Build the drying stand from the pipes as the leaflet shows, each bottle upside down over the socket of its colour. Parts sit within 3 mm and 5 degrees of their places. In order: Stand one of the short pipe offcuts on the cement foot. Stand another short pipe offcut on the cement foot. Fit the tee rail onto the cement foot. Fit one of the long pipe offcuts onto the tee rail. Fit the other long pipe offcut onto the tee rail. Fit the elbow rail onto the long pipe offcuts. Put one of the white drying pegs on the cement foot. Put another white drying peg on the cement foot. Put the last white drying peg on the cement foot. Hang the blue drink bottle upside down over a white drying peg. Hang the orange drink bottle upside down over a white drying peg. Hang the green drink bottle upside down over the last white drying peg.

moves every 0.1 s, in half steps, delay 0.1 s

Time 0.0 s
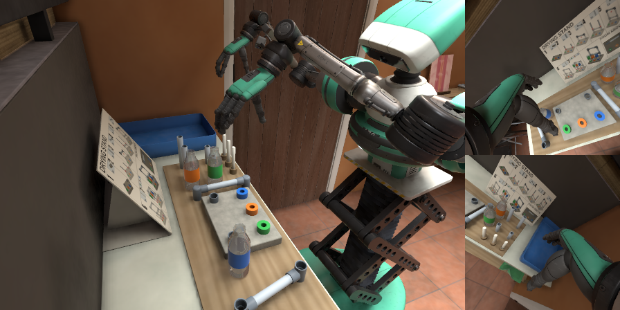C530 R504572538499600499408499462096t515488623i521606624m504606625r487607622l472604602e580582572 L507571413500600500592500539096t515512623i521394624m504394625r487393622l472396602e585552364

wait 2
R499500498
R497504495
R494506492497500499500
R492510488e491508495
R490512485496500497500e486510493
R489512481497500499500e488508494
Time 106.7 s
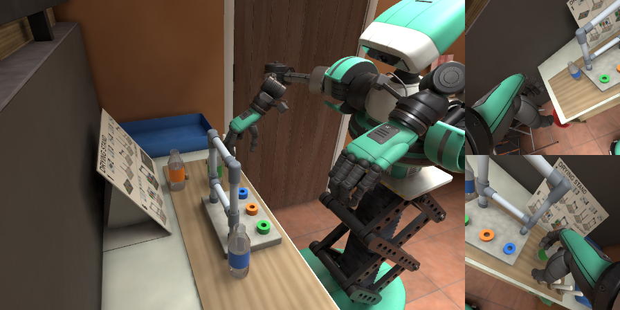C530 R509614458500600500407500465053t515513624i524580625m507581626r490541566l479539559e546578549 L558579357500600500594500535059t515491624i521416626m504416626r487415622l473413609e655555330

R475500605
R476508593
R480518578
R487526548
R494526520
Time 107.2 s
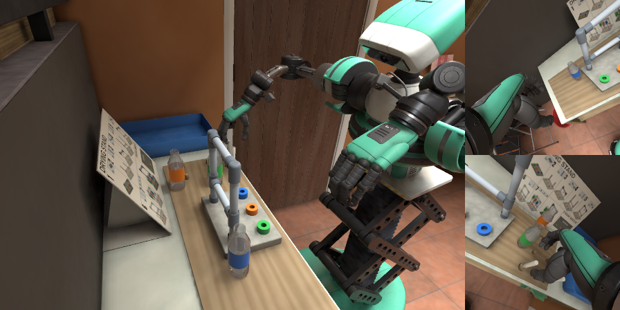C530 R503616481500600500407500465053t515513624i524580625m507581626r490541566l479539559e565574565 L558579357500600500594500535059t515491624i521416626m504416626r487415622l473413609e655555330

R499518503
hold
hold
hold
R501508502t500505500i500495500m500494500
R503518501
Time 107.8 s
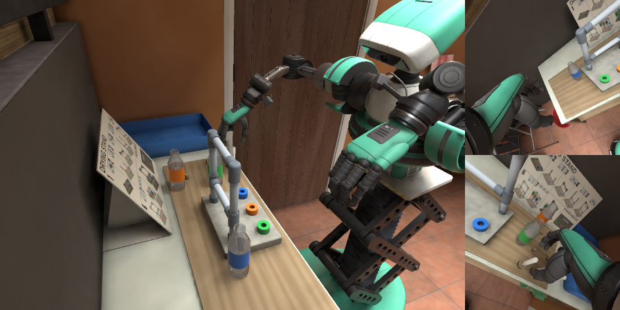C530 R503619482500600500406500465053t515513624i524580625m507581626r490541566l479539559e567573567 L558579357500600500594500535059t515491624i521416626m504416626r487415622l473413609e655555330

R503534501t500505500i500495500m500494500
R502542499t500504500i500495500m500494500
R500540500t500504500i500495500m500494500
R500528500t500504500i500495500m500494500
R501514502t500504500i500495500m500494500
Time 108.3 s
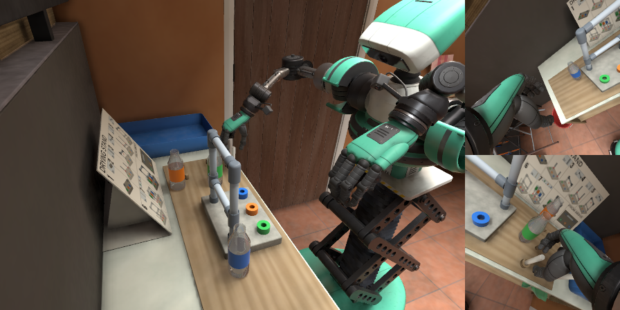C530 R503628482500600500406500465036t515520624i524572625m507570626r490541566l479539559e567574567 L558579357500600500594500535059t515491624i521416626m504416626r487415622l473413609e655555330

Rt500504500i500495500m500494500
Rt500505500i500495500m500494500
Rt500505500i500495500m500494500
Rt500505500i500495500m500494500
Rt500505500i500495500m500494500
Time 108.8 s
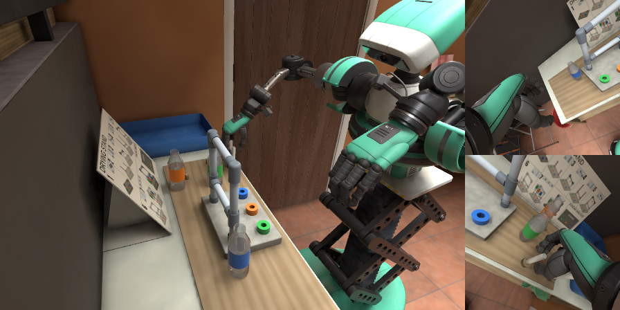C530 R503629482500600500406500465021t515526625i524564625m507561626r490541566l479539559e567574567 L558579357500600500594500535059t515491624i521416626m504416626r487415622l473413609e655555330

Rt500505500i500495500m500494500
Rt500505500i500495500m500494500
Rt500505500i500495500m500494499
Rt499500500i500494500m500499499
Ri500494500
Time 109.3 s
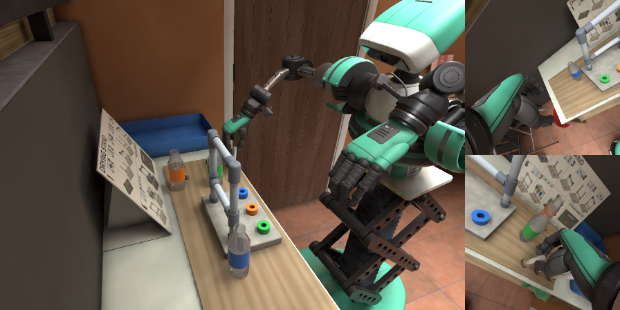C530 R503629482500600500406500465009t516531625i524556626m507554627r490541566l479539559e567574567 L558579357500600500594500535059t515491624i521416626m504416626r487415622l473413609e655555330

Rt500507498i499498499m499495498
Rt501518495i498495497m499491496r500500498l500501498
Rt502522493i498494496m499489495r500500497l501500497
Ri498493497l501501497
R500492500m499489495r500500497l501501497
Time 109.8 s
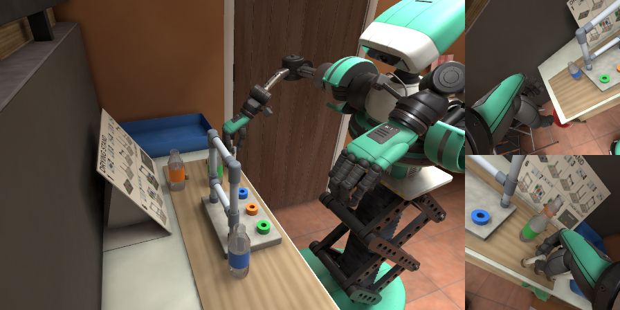C530 R503629482500600500406500465005t516533625i523553625m507554626r490541564l479539557e567574567 L558579357500600500594500535059t515491624i521416626m504416626r487415622l473413609e655555330

R500478500r500500497
R503456492t501518494l500500498
R506434480m499488494r500500497l500500498
R512430450
R519448418t500518494r500501497l500501498e432508455
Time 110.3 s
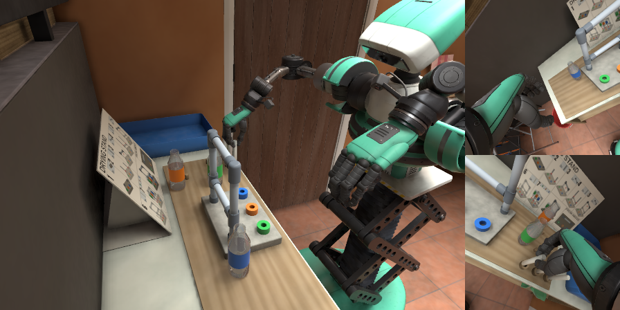C530 R503619480500600500406500465005t516534625i523554625m507554626r490540559l479540554e566574566 L558579357500600500594500535059t515491624i521416626m504416626r487415622l473413609e655555330

R526470392t500520493i499492497l500501498
R527480385t500518494r500501498
R529484384t500521492i498491496m498487493r500501499l500501499
R530488386t501523491m498486493
R532492385t500518494i498494497m499489494r499501499e429506392
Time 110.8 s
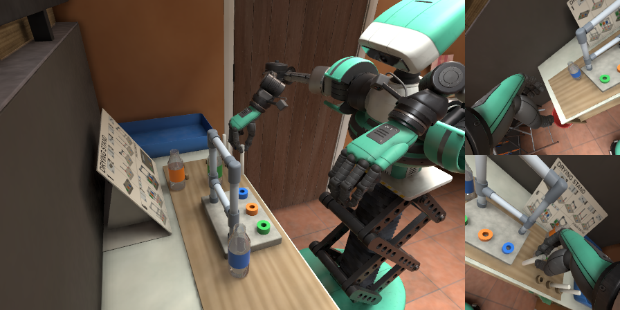C530 R510612453501600500406501465004t516534624i523553625m505554626r490542557l478542551e546577550 L558579357500600500594500535059t515491624i521416626m504416626r487415622l473413609e655555330

R529494384t500518494i498493497m501489494r499501499e439500385
R528494383501500502500t499516494e448498381
R529496384e460500377
R531498383t498516494e470498377
R529496384e482496378
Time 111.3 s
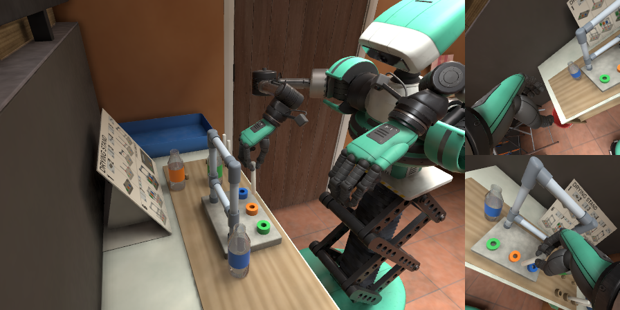C530 R518611425501600501406501465003t516535624i523553625m505554626r490543556l478542551e532578521 L558580357500600500594500535059t515491624i521416626m504416626r487415622l473413609e655555330

R529498389e492494384
R528500396t498519493m500487493e500494394
R521508419t498521492i498491496m500486492
R512520455t498523491i498489496m500485492
R504522485
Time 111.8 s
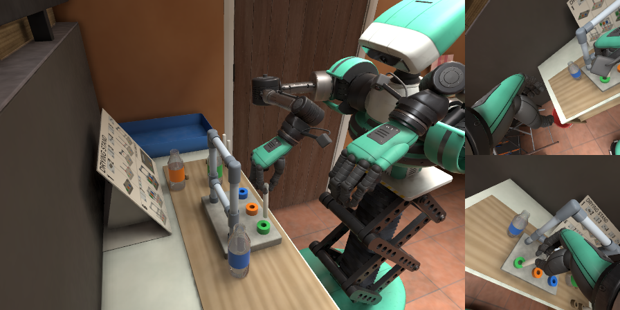C530 R525612400501600501406502465003t516536624i523553625m504553626r490543556l478542551e530577493 L558580357500600500594500535059t515491624i521416626m504416626r487415622l473413609e655555330

Rt497516494i499493497m500488493
Ri498495497m498488493
Ri498495498m498487493
hold
R500500500
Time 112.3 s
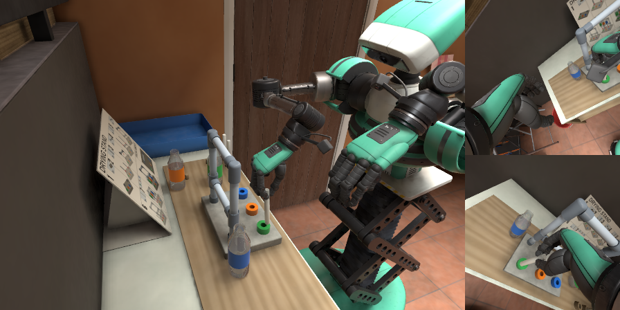C530 R525614399501600500406501465004t515535624i524553625m507555627r490543556l478542551e530578492 L558579357500600500594500535059t515491624i521416626m504416626r487415622l473413609e655555330

R500502500502500504500
R500504500504500509500
R501504497507500510500
R501504497507500510500
R500508500t499516495m499486493
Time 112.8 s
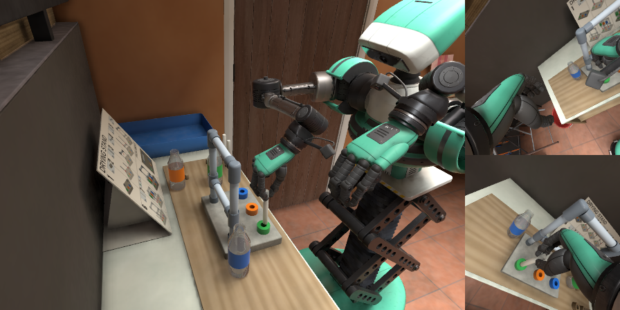C530 R525615399496600503406498465004t515535624i524552625m506555627r490543556l478542551e530578490 L558579357500600500594500535059t515491624i521416626m504416626r487415622l473413609e655555330

R500512500502500504500
R498514501
R500514500
R501516502
R501520502
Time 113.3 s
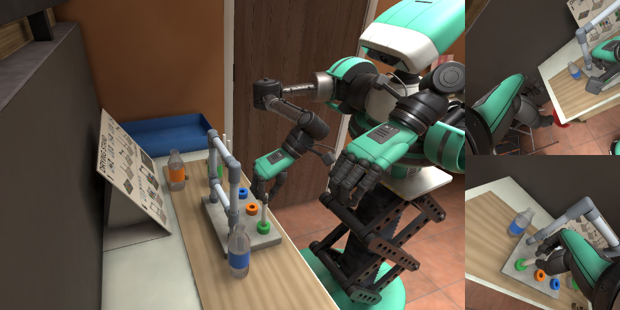C530 R525619399494600505407496465003t515535624i524552625m505554627r490543556l478542551e531578489 L558579357500600500594500535059t515491624i521416626m504416626r487415622l473413609e655555330

R501522502
R500520500m500486492
R500512500
R500506500
Rt498519493m499485492
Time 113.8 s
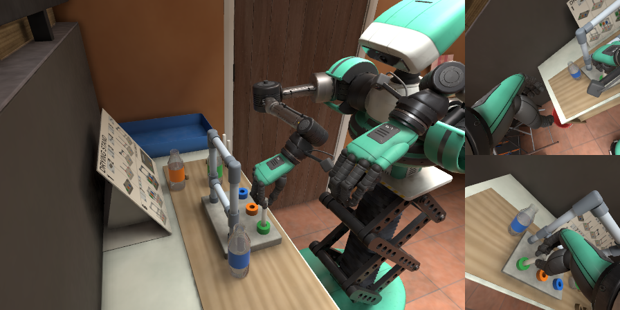C530 R525622399494600505407496465004t515535624i524552625m507554626r490543556l478542551e531581489 L558579357500600500594500535059t515491624i521416626m504416626r487415622l473413609e655555330

Rt499521492i498493497m498484491
Rt499524490i497492496
Rt499513496i498496499m496491496
R502502499t500501500i500500501m499500500
R502500499t501500500i501501500m499501500
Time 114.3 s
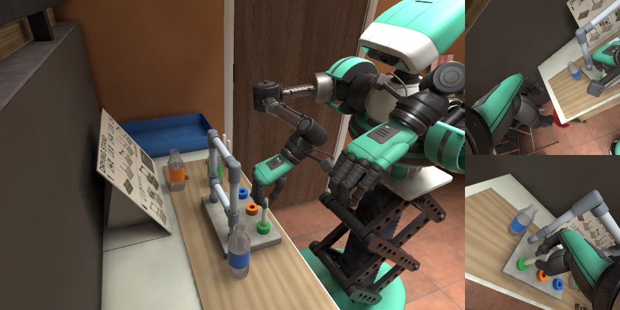C530 R524622399493600505406496465005t514534625i524553625m508555627r490543556l478542551e531581489 L558579357500600500594500535059t515491624i521416626m504416626r487415622l473413609e655555330

R500498500t501499500i501502500m501502500
R500492500t500499499i500502499m500502499
R500480500t500498500i500503500m500503500
R500460504t500492500i500510500m500511499r500500503l501498502e498476505
R497438512t500488500i499516500m499516499r500499504l500499503e496466511
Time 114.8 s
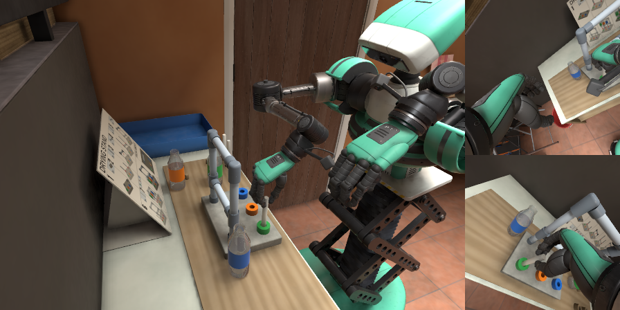C530 R525620399494600505407496465012t515531625i525556625m508559626r490543556l478542551e531580489 L558579357500600500594500535059t515491624i521416626m504416626r487415622l473413609e655555330

R489438538t500487500i499517500m499515499r500498507l501498506
R483464572499500498500t500493499l500500504
R475488601498500496500t500498500m499503500r500501503l500500502
R473502610498500496500m499500500r500500502l500500502
R473504610498500496500r500500502e512502618
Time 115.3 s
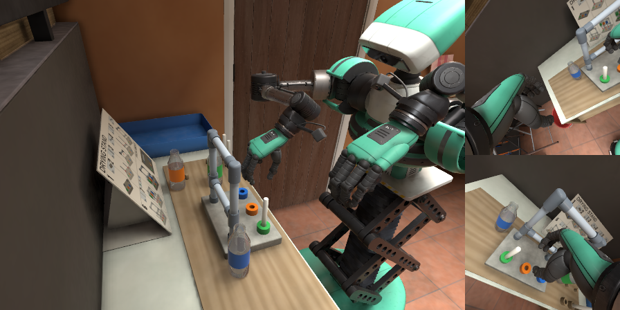C530 R521610414494600504407496465042t515518624i524575625m507575625r490541563l478540557e529576502 L558580357500600500594500535059t515491624i521416626m504416626r487415622l473413609e655555330

R474504608
R473502606501500497500l501500501
R474506608500500496500r500499501
R474504608
R472504609498500496500l500499501
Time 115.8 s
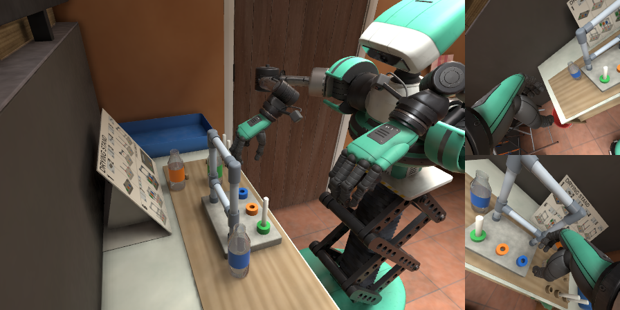C530 R513612441496600503407498464041t515519625i524575625m506575625r490540566l479540559e535577531 L558580357500600500594500535059t515491624i521416626m504416626r487415622l473413609e655555330

R474502608
R474504608498500496500
R473504606
R471504607498502496500
R472504609
